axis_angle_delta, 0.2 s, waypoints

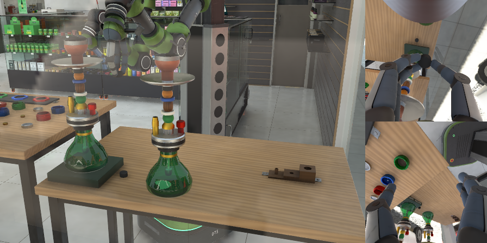R 465 -122 982, 2 17 -98, -100 9 0, 126, tips 0 -72 145, 12 71 146, -12 71 147. L 679 492 1081, 0 0 -100, 78 63 0, 18, tips 0 17 145, 12 -19 146, -12 -17 147. Base. Camera 1227 1457 1277, -61 -73 -31, -77 64 0

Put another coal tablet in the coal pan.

right position: 0.0 0.0 0.0; gripper: 12.6; thumb: 0.0 0.0 0.0; index: 0.0 0.0 0.0
left position: -0.9 0.9 1.6; rotation: -0.02 0.02 1.00 3.0; gripper: 0.4; thumb: 0.0 -0.9 -0.3; index: 0.0 0.7 -0.2; middle: 0.0 0.8 -0.3
base: 0.0 0.0 0.0
